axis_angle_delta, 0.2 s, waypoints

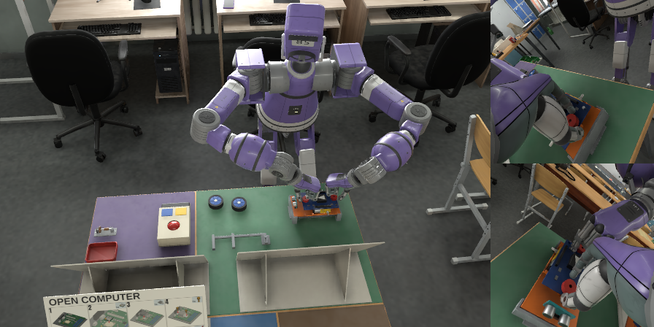R 452 -16 78, 0 1 -100, 1 100 1, 17, tips 15 24 124, 15 69 125, 6 43 68, -10 41 61. L 449 88 78, -1 0 -100, 52 86 0, 15, tips 16 -28 124, 16 -70 126, 6 -45 63, -10 -43 56. Base. Camera 1549 -325 1363, -71 5 -70, 8 100 -1

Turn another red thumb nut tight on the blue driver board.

right position: 0.0 -0.1 0.0; rotation: -0.17 -0.04 0.98 3.0; gripper: 0.0; thumb: 0.1 1.5 -0.4; index: 0.2 -1.4 -0.4; middle: 0.0 0.0 0.0; ring: 0.0 0.0 0.0
left position: 0.2 0.0 0.0; rotation: 0.15 -0.19 0.97 2.1; gripper: 1.7; thumb: 0.0 0.0 0.0; index: 0.0 -0.4 0.1; middle: 0.0 0.0 0.0; ring: 0.0 0.0 0.0
